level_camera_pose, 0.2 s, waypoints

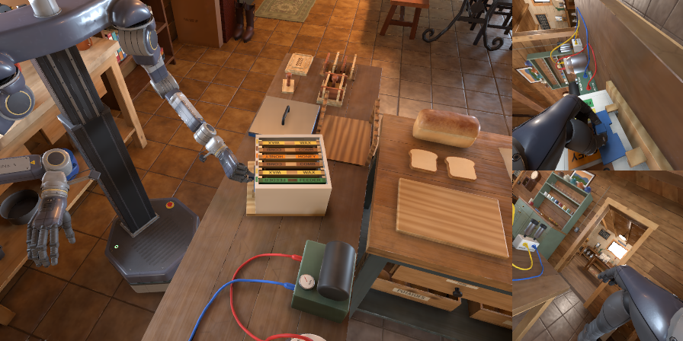R -513 772 402, 8 82 -57, 12 -57 -81, 96, tips 15 -12 123, 21 106 124, 4 106 125, -13 107 122, -28 104 102. L -38 983 821, 85 53 0, -2 2 100, 6, tips 16 -32 125, 15 -60 126, 7 -45 63, -10 -43 56, -22 -41 51. Base. Camera 1065, -1 76 65, 100 1 0
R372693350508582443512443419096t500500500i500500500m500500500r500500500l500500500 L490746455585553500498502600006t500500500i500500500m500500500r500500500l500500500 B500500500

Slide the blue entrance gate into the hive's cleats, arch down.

L490747456585553499498505600000t501491498i501508498
